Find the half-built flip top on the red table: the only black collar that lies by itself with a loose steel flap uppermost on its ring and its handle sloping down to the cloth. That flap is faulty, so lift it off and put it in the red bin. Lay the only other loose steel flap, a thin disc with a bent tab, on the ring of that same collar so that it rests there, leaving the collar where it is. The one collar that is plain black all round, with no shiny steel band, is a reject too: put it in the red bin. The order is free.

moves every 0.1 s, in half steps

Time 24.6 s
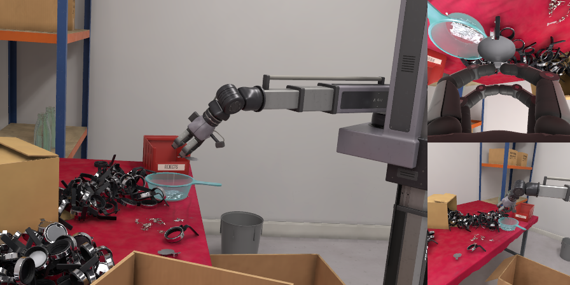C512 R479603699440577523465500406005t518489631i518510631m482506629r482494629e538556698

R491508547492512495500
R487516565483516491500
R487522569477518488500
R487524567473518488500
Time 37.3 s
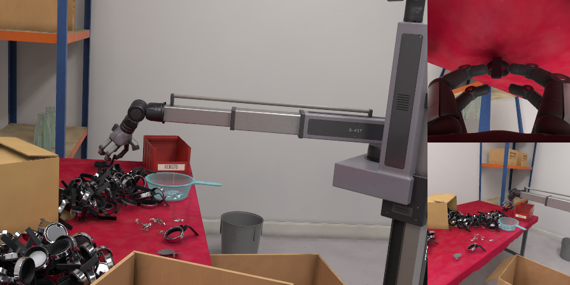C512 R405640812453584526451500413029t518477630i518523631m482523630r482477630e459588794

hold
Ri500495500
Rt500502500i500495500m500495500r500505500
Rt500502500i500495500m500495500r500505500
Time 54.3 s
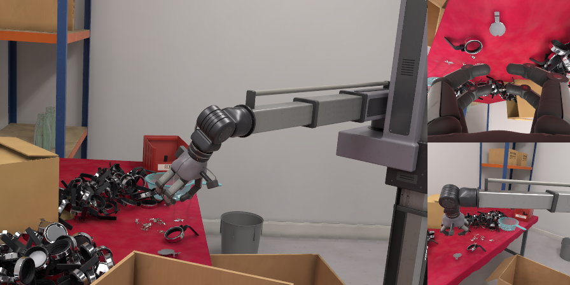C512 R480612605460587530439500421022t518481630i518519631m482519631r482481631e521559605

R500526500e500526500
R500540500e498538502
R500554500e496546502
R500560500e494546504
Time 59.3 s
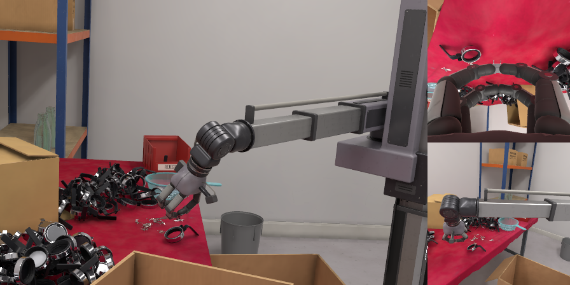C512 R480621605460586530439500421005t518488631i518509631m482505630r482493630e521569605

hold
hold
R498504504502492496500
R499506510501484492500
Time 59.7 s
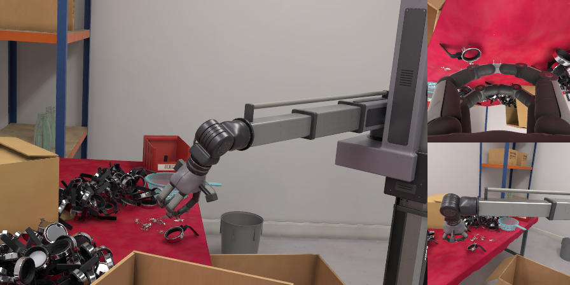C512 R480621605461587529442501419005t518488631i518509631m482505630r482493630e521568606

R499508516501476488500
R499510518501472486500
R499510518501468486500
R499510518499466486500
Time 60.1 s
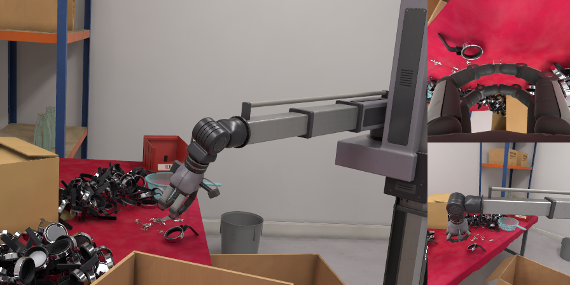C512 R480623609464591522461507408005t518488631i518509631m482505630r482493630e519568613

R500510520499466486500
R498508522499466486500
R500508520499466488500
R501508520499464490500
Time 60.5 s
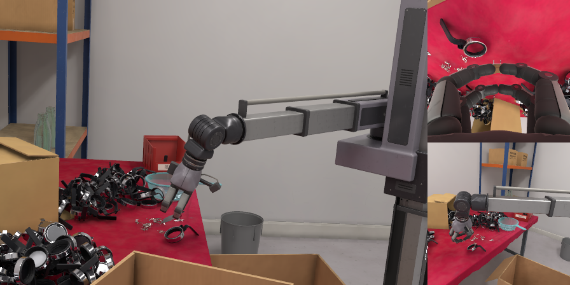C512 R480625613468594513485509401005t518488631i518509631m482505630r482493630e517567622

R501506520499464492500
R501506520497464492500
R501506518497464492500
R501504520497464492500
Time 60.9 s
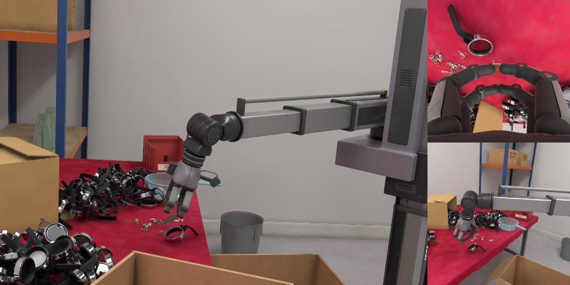C512 R480626616471596505509508401005t518488631i518509631m482505630r482493630e516568630

R501504520498466494500
R504502522496466496500
R503502520496464498500
R504500522496464498500
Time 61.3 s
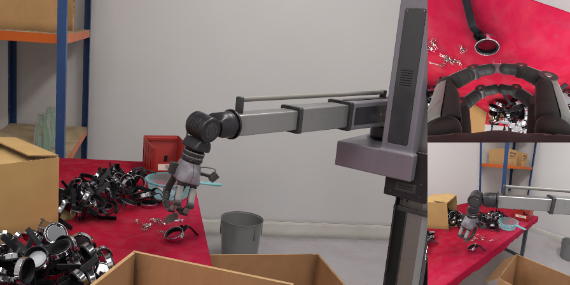C512 R481627621474596494537504407005t518488631i518509631m482505630r482493630e516568640

R504500522496464498500
R503498520494464500500
R505498518494468502500
R503498518496472502500
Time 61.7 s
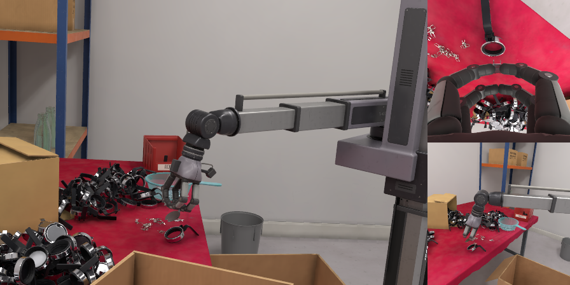C512 R482626624476596485558502419005t518488631i518509631m482505630r482493630e516567649

R503498514496478502500
R503500510498484502500
R502500506
R500500502500498500500
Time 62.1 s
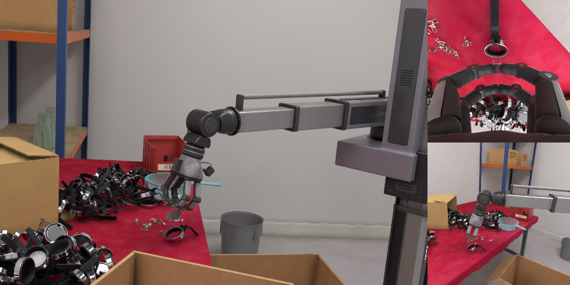C512 R482626626477595481566501425005t518488631i518509631m482505630r482493630e516568653

hold
hold
R502500506498500498500
R503498512
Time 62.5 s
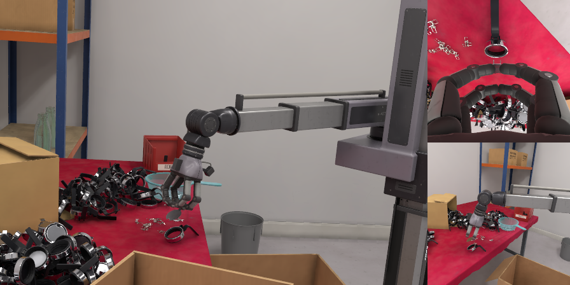C512 R483626627477595481566501425005t518488631i518509631m482505630r482493630e516568654

R501498510498500498500
R500500504
hold
hold
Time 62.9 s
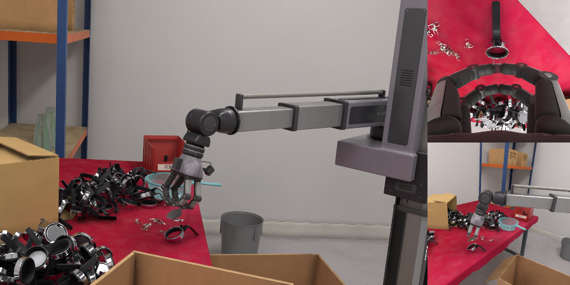C512 R483626628478595480566499425005t518488631i518509631m482505630r482493630e516568656

R500494502492498505500
R502488502485494509500
R504480504479492514500
R504474504473490518500
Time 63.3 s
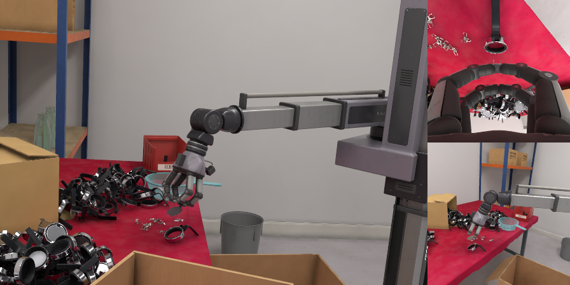C512 R483623628472591468569496428005t518488631i518509631m482505630r482493630e519568661

R504466506471490520500
R506464506471490520500
R504468504479492518500
R502478502487496511500
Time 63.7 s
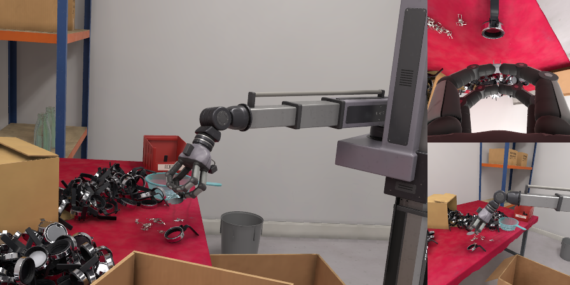C512 R484616628464579451574493434005t518488631i518509631m482505630r482493630e526568672

R500488500492498507500
hold
R500500500500500500500
hold
R500502500
R500510500506502496500
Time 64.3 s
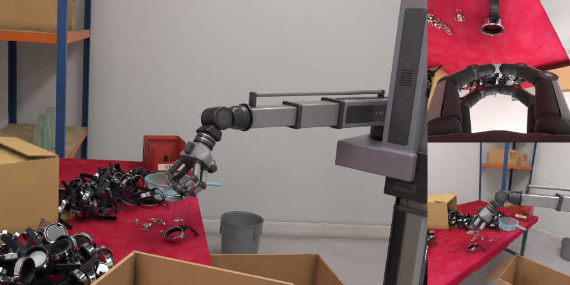C512 R484615628463578450575493434005t518488631i518509631m482505630r482493630e527568674

R500520498511504489500
R498528498519508485500
R498532498525510482500
R498532498527510482500
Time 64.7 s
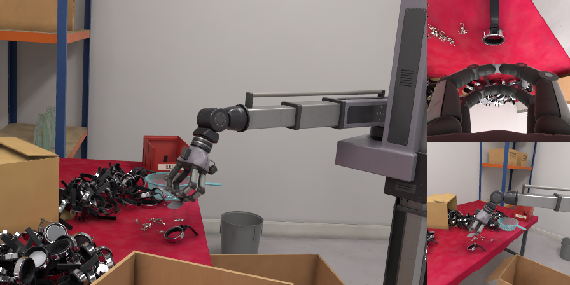C512 R484621628468587461571494430005t518488631i518509631m482505630r482493630e523568667

R498528498527512482500
R498520498521510486500
R500512500516506493500
hold
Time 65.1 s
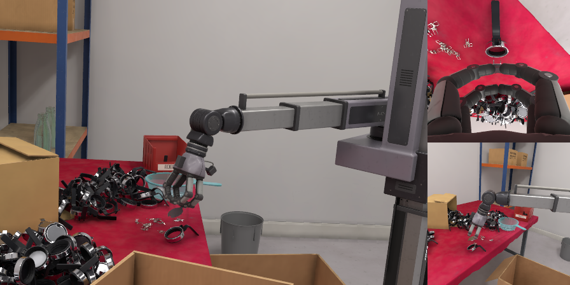C512 R484625629475594476566498425005t518488631i518509631m482505630r482493630e519568658

hold
hold
R498504500
R498518500e498518498
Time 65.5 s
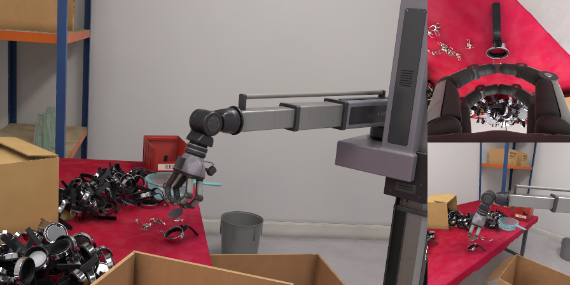C512 R484626629475594478566500424005t518488631i518509631m482505630r482493630e518568658

R500536500e498534498
R500550500e498544496
R500554498e496548496
R500550500e498546498
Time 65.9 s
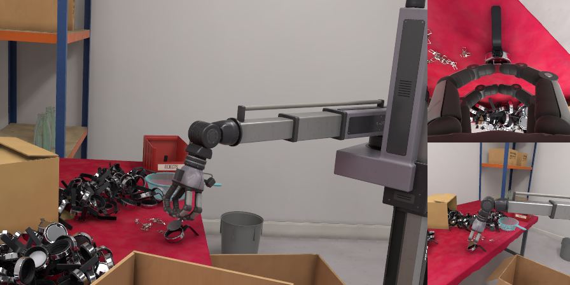C512 R484634629475594478566500424005t518488631i518509631m482505630r482493630e518576658

R500538500e500538500
R500520500e500520500
hold
hold
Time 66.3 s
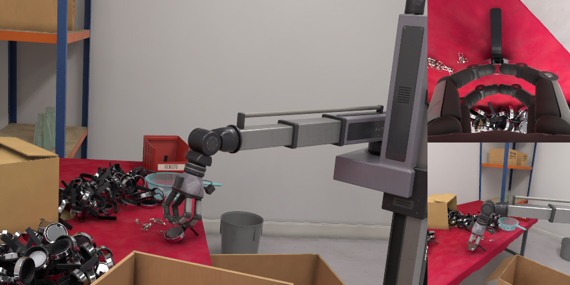C512 R484639629475594478566500425005t518488631i518509631m482505630r482493630e518582658

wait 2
Rt500502499i500498499m500498499r500502499
Rt500501500i500499500m500499500r500501500
Rt500499500i500501500m500501500r500499500
Rt500498500i500502500m500502500r500498500
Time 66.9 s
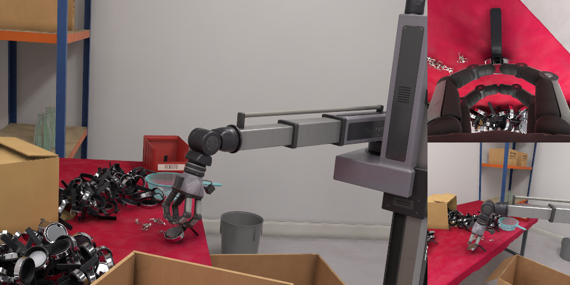C512 R484639629475594478566500425005t518488631i518509632m482506631r482492631e518581658

Rt500497500i500503500m500503500r500497500
Rt500494500i500507500m500510500r500492500
Rt500492500i500510500m500513500r500489500
Rt500495500i500508499
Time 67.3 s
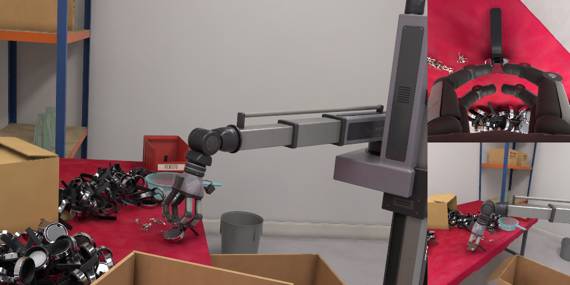C512 R484639629475594478566500425017t518482631i518515631m482514631r482486631e518581658

Rt500498499
hold
hold
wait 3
R500498500
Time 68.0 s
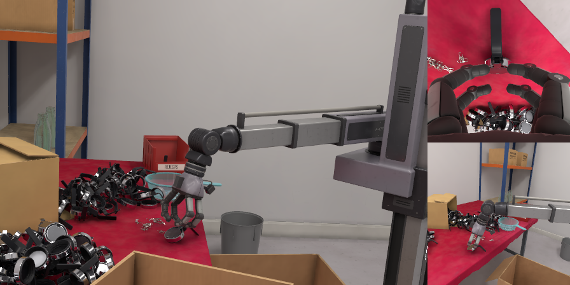C512 R484639629475594478566500425024t518480630i518520631m482520631r482480631e518581658

R500486500e500486500
R500470500e500470500
R500454500e502458502
R500442500e504454504
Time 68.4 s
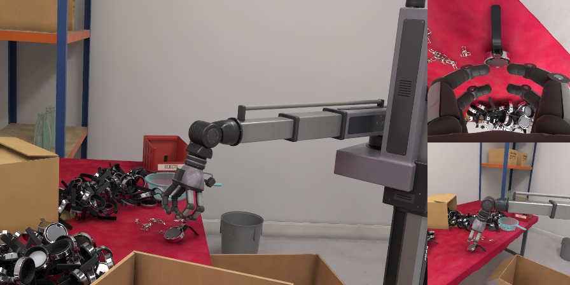C512 R484633629475594478566500425024t518480630i518520631m482520631r482480631e518576658

R500442500e504454504
R500444500e502454502
R500444500e500454502
R500444500e500454500
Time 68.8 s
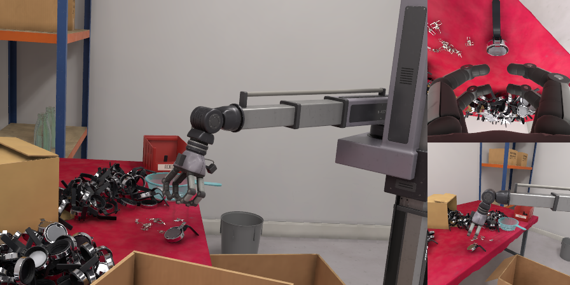C512 R484622629474594477566500425024t518480630i518520631m482520631r482480631e519566658

R500446500e500454500
R500452500e498454498
R500466500e496464496
R500484500
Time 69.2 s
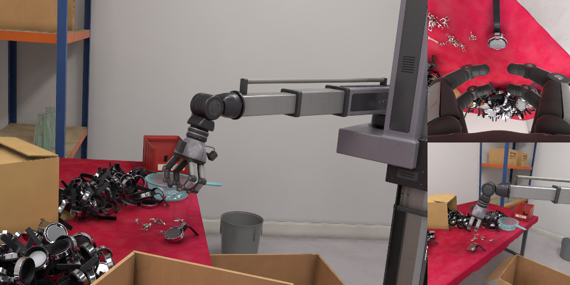C512 R484614629475594478566500425024t518480630i518520631m482520631r482480631e518557658

hold
hold
hold
hold
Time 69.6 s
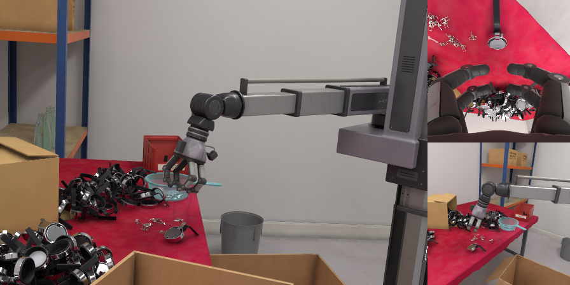C512 R484614629475594478566500425024t518480630i518520631m482520631r482480631e518556658

hold
hold
hold
hold
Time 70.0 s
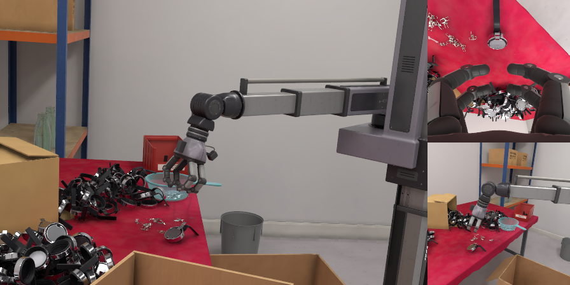C512 R484614629475594478566500425024t518480630i518520631m482520631r482480631e518556658

done
